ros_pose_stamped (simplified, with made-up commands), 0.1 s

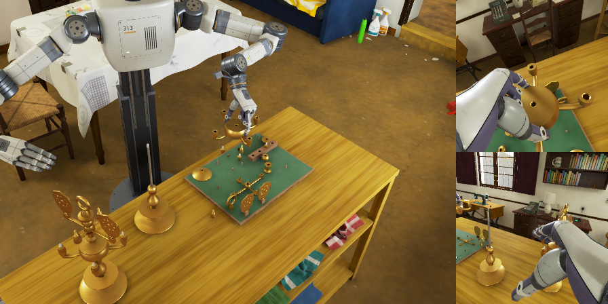R 551 -425 1178, 2 69 -73, 79 44 43, 96, tips 15 -12 123, 21 106 124, 4 106 125, -13 107 122, -28 104 102. L 548 232 1126, 15 -33 -93, -91 -41 0, 55, tips 15 1 125, 14 -93 125, 6 -45 63, -10 -43 55, -22 -42 51. Base. Camera 1721 -324 2156, -68 31 -66, 38 93 4
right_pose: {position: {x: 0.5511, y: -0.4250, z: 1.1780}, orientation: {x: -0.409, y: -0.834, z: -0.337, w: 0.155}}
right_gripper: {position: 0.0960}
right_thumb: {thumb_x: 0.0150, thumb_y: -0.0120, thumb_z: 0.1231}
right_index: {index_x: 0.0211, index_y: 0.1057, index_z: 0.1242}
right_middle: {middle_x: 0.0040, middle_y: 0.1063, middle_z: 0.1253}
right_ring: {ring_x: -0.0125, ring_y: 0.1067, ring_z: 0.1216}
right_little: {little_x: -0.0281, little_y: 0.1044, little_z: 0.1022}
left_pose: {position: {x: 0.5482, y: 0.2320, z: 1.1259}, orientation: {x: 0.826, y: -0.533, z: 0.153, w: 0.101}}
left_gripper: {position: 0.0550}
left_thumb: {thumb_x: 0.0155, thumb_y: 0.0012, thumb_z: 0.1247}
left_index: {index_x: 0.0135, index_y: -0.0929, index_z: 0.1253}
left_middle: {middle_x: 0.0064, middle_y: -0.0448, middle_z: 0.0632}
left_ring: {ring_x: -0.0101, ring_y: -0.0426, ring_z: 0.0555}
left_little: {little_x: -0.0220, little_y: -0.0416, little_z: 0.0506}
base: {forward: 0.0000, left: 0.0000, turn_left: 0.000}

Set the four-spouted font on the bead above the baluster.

right_pose: {position: {x: 0.5503, y: -0.4254, z: 1.1784}, orientation: {x: -0.409, y: -0.834, z: -0.337, w: 0.155}}
left_pose: {position: {x: 0.5563, y: 0.1832, z: 1.1578}, orientation: {x: 0.812, y: -0.554, z: 0.152, w: 0.103}}
left_gripper: {position: 0.0397}
left_thumb: {thumb_x: 0.0170, thumb_y: -0.0303, thumb_z: 0.1235}
left_index: {index_x: 0.0163, index_y: -0.0620, index_z: 0.1235}
left_middle: {middle_x: 0.0065, middle_y: -0.0444, middle_z: 0.0632}
left_ring: {ring_x: -0.0104, ring_y: -0.0425, ring_z: 0.0555}
left_little: {little_x: -0.0214, little_y: -0.0411, little_z: 0.0510}
base: {forward: -0.0001, left: 0.0000, turn_left: 0.000}
